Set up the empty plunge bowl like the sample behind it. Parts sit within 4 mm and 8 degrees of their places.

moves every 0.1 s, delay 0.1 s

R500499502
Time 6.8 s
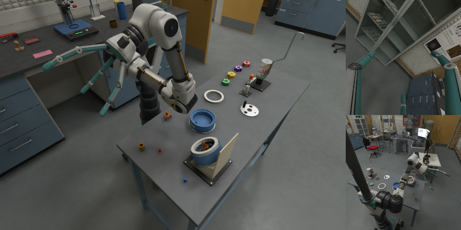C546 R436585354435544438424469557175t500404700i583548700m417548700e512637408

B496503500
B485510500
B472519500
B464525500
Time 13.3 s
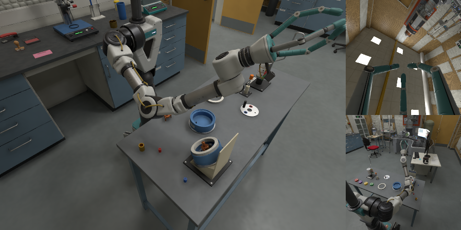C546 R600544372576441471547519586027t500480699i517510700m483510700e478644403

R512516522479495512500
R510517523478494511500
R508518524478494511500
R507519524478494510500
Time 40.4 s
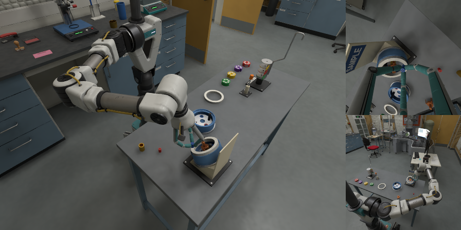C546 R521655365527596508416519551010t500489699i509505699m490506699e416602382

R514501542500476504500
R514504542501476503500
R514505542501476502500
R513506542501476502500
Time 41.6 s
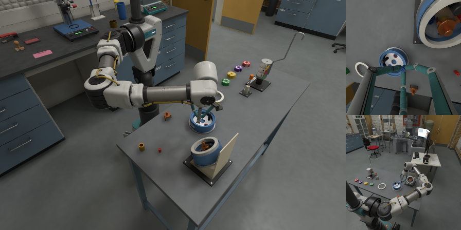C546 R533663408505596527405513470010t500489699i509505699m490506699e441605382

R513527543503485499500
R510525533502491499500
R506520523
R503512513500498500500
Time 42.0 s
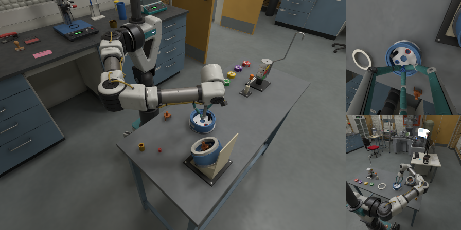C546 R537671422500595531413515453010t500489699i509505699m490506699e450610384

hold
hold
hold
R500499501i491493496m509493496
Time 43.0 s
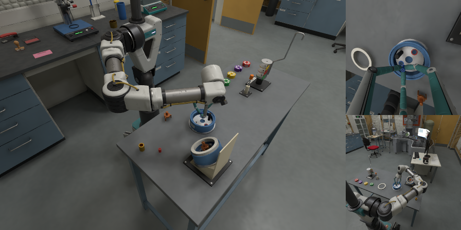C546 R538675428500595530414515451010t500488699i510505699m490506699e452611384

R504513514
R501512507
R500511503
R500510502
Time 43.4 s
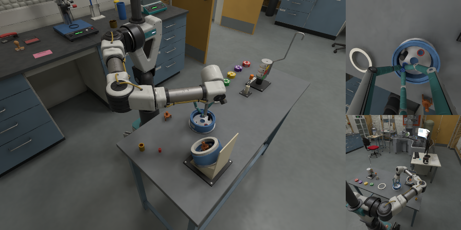C546 R540680432501596529414515451010t500488699i510505699m490506699e454612385

R500509501
R500508501
R499505501
hold
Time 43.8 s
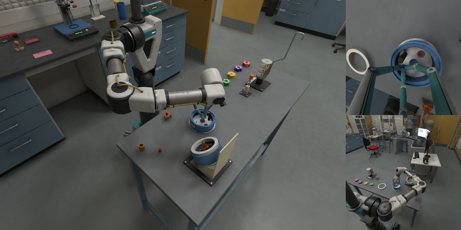C546 R540683432501596529414515451010t500488699i510505699m490506699e454614385

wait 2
Rt500506498i493495497m507495497
R500498502t500502499i498498499m502498499
Rt500499500i501500500m499500500
Rt500499500i501501500m499501500
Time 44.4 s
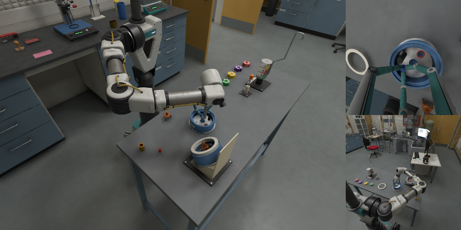C546 R539684432501596529414515451011t500488699i510505699m490506699e454614385

Rt500498500i502501500m499501500
Rt500498500i502501500m498501500
Rt500498500i502501500
Ri502502500m498501500
R500494501m498501500
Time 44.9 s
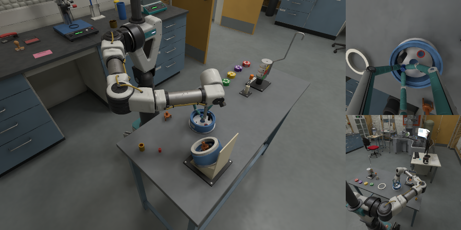C546 R540683432501596529414515451016t500485699i513507700m488507699e454614385

R500485501i501501500
R496474499499498499500m498501500
R489466494497495498500
R481467489495491496500t500499500
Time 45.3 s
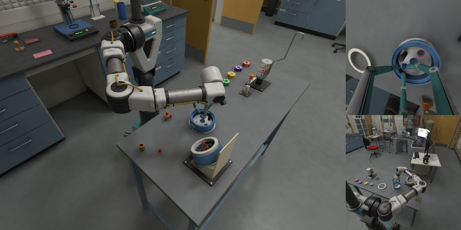C546 R539680431501596529414516451019t500484699i514508700m486508699e454613385

R474474485493486494500
R472483484491482493500
R472489484490480493500
R473492484490479494500
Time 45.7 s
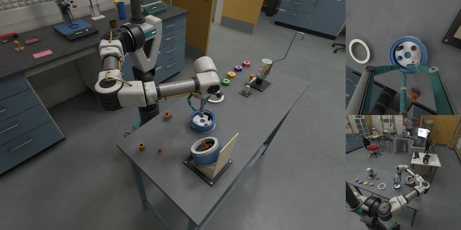C546 R532671426504597522423517438020t500483699i514508700m486509699e445608383

R474495485490479495500
R474496484489479495500
R474496485489479495500e469493499
R473497485489479496500
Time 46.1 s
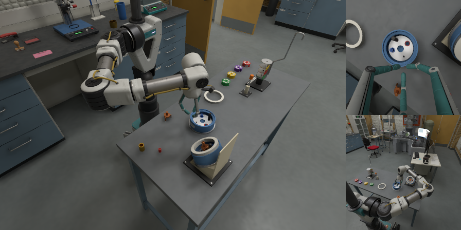C546 R523669419507599511442513419020t500483699i514508700m486509699e435606381

R473498485489479497500
R473499485488479498500
R474499485488479498500
R474499485488479498500
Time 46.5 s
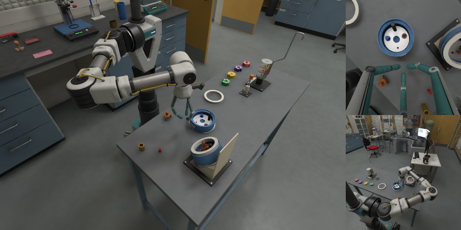C546 R515669413510599500464504407020t500483699i514508700m486509699e424604381

R474499485488479499500
R474500484488479500500
R474500484488479500500
R474501484487480501500
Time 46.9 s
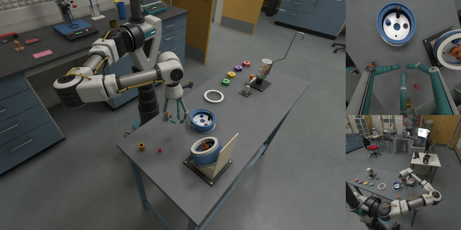C546 R506669406514598489489491401020t500483699i514508700m486509699e414604382

R474501484487480501500
R475502484487480502500
R475503484487480502500
R475504484487480503500
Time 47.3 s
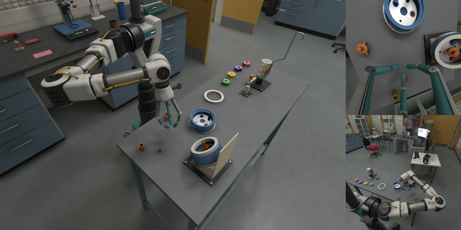C546 R498669399517596478512476404020t500483699i514508700m486509699e402604384

R475506483487480504500
R475509480487481504500
R474514476488484504500
R477517477491488503500
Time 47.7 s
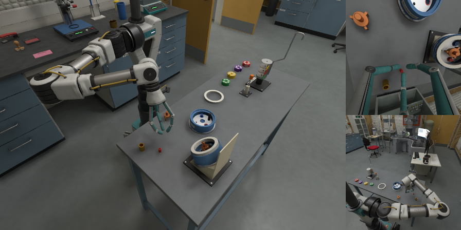C546 R489672392521593468535463414020t500483699i514508700m486509699e390606388

R484517481494493502500
R492514488497496501500
R498508494
hold
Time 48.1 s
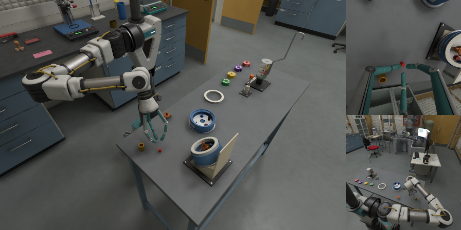C546 R483677384522590463545457422020t500483699i514508700m486509699e381607392

hold
hold
R502505499t500498501i502501500m498501501
R503512496
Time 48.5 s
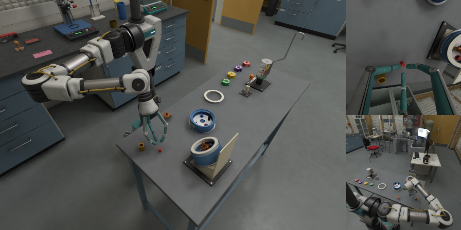C546 R483678383522590463546457422020t500483699i514508700m486509699e381608393

R504518493t500498500i502501500
R505520492m499500500
R505519493
R504516495
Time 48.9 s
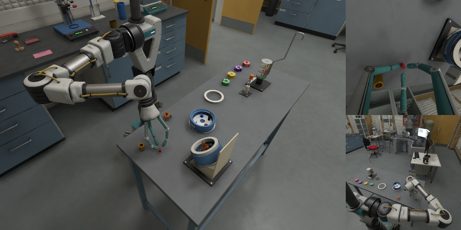C546 R485685380522590463546457422025t500481699i516509700m484509700e382609392

R502510497
hold
hold
hold
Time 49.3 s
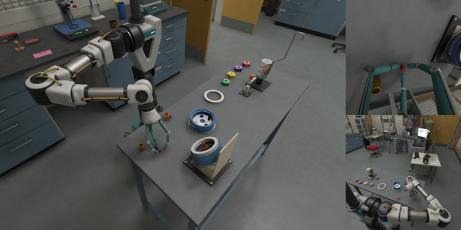C546 R486688379522590463546457422025t500481699i516509700m484509700e383610391

Rt500502500i497498500m503498500
Rt500505500i495497500m505497500
Rm505497500
Rt500505500i495497500m505497500
Rt500505500i495497500m505497500
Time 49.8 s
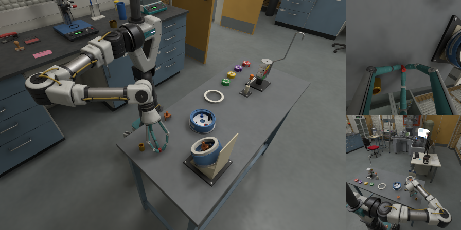C546 R486688379522590463546457422015t500486699i512507700m488506700e383610391

Rt500501500i499500500m501500500
Rt500503498i494497497m506496497
Rt500507497i489494495m512493495
R501497501t500508497
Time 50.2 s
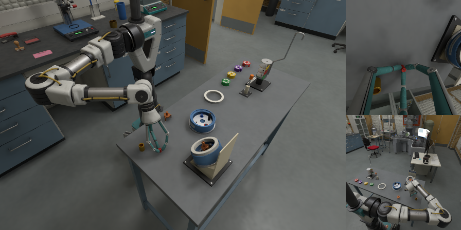C546 R486688379522590463546457422011t500487699i510506699m490505700e383610391

R501489502
R504479504m510495496
R514469512501500500500
R526465521502500501500e529490486
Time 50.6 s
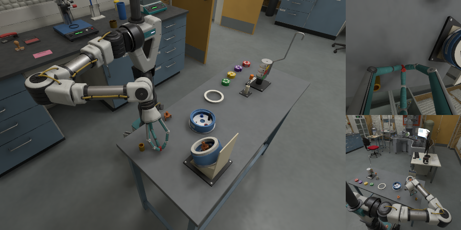C546 R486684379522590463546457422010t500488699i510505699m491505700e383609391

R539467531502501502500e548487478
R548472537503501502500
R553477542503501502500
R555481543504501502500
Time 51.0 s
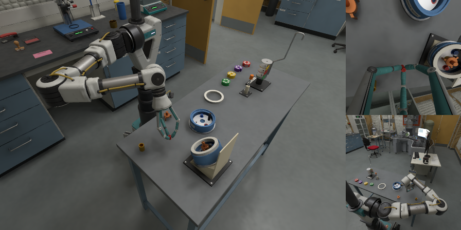C546 R499674390521592465546460421010t500488699i510505699m491505700e398605385

R555485544504501502500
R556488544504501502500
R556491545504501502500
R555495544503501502500
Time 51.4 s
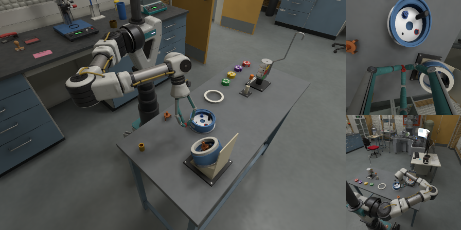C546 R518670404517594470546465418010t500488699i510505699m491505700e426602381

R551502542503501501500e567498510
R545509537
R533514527501500500500
R520516518
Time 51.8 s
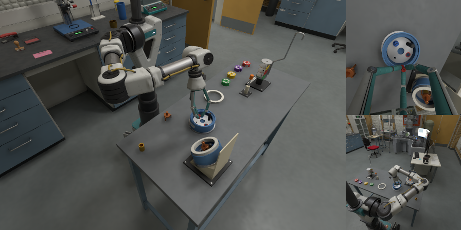C546 R534671418515595472546468417010t500488699i510505699m491505699e451601384

R510511509
hold
hold
hold
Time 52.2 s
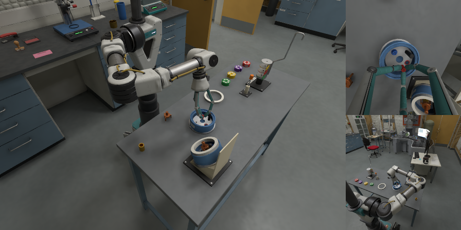C546 R538675421515595473546469417010t500488699i510505699m491505699e458603386

Ri489495496m510493495
hold
R503499498
R509500493
R513504489
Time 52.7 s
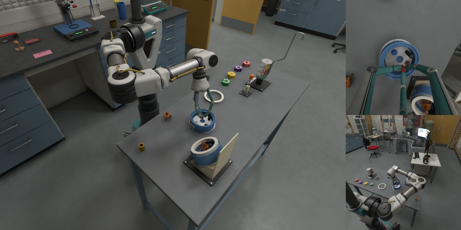C546 R538675421515595473546469417010t500488699i510505699m491505699e458603386

R514510488
R511514490501500499500
R507513495
R503511498
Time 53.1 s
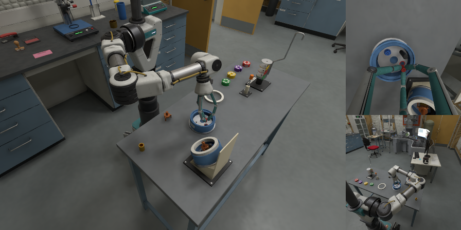C546 R543678417515595473546469417010t500488699i510505699m491505699e459605386

R501510501
R500510501499500500500
R500509501
R500507502
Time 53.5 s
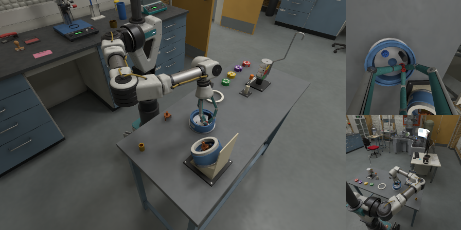C546 R544682416516595474546469416010t500488699i510505699m491505699e459607386

Rm510495496
hold
hold
hold
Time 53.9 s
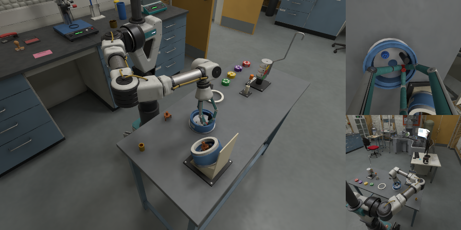C546 R544684416516595473545469417010t500488699i510505699m491505699e459608386

R500498501t500503499i494498498m505497498
Rt500499500i500500501m500500501
Ri501500500m499500500
Rt500499500i501501500m499501500
Rt500498500i502501499m499501499
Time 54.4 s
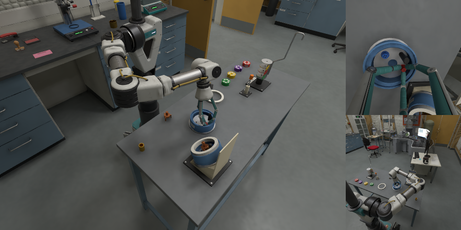C546 R544684416516595473546469417013t500487699i511506700m489506700e459608386

Rt500498500m499501500
Rt500499500m499501500
Ri502502500
Rt500501500
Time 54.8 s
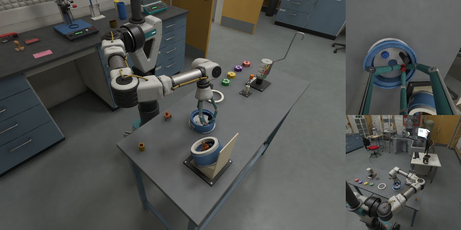C546 R544684416516595473546469417016t500485699i512506699m488507699e459608386

R500494501t500499500i503503501m498501500
R500486501i503503501
R496475500500501500500i503503501
R490466498501503499500m498501500
R479464495501507498500t500499500m498501500
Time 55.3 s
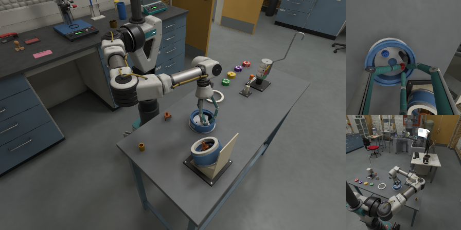C546 R544680416516595473545469417020t500484699i515509699m487507699e459606386

R467469492502512496500
R458476489502517495500t500499500m499501500
R456483488503520494500
R457488488503521494500
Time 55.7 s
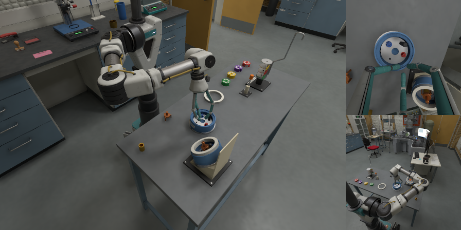C546 R534670413517595473534469411023t500483699i516509699m485509699e448602383

R459491488504521494500
R459493489504522493500
R459494489504522493500e447500499
R458495489504522493500
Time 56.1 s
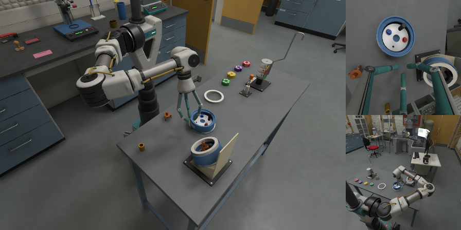C546 R520666408518595473508471405023t500483699i516509699m484509699e432602381

R459495488503521494500
R459496488503521494500
R459497488504522494500
R459498488504522494500
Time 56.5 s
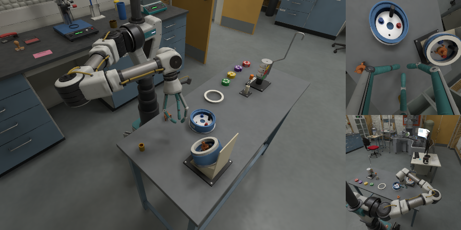C546 R506665404519594473482476405023t500483699i516509699m484509699e415603382

R458498488504522493500
R459499488504521493500
R459499488504521493500
R459500488504521494500
